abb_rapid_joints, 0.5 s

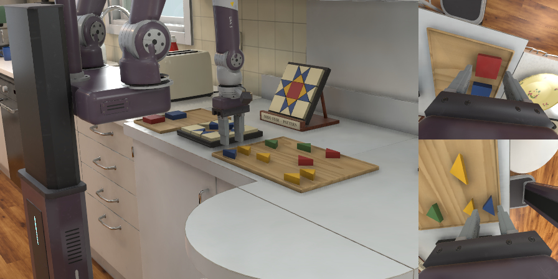R joints 4 13 49 114 -1 3 -94, 306 -204 58, 0 0 -100, -100 -3 0, 40. L joints 24 27 33 110 2 9 -23, 343 310 58, 1 0 -100, -5 100 0, 70. Torso joints 839. Base. Camera -617 -1460 499, 54 80 -27, 82 -57 -4
T_ROB_R: MoveAbsJ [3.5,13.5,48.9,114.2,-0.8,3.2,-94.5], vmax, fine, tool0;
T_ROB_R: g_MoveTo 40.4;
T_ROB_L: MoveAbsJ [23.6,26.7,33.4,110.3,2.2,9.3,-23.1], vmax, fine, tool0;
T_ROB_L: g_MoveTo 70.2;
Set_torso [839.4];
Set_base [0.0,0.0,0.0];

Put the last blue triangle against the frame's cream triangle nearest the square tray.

T_ROB_R: MoveAbsJ [3.6,16.3,50.4,111.9,-1.6,1.3,-94.0], vmax, fine, tool0;
Set_base [0.1,0.0,0.0];
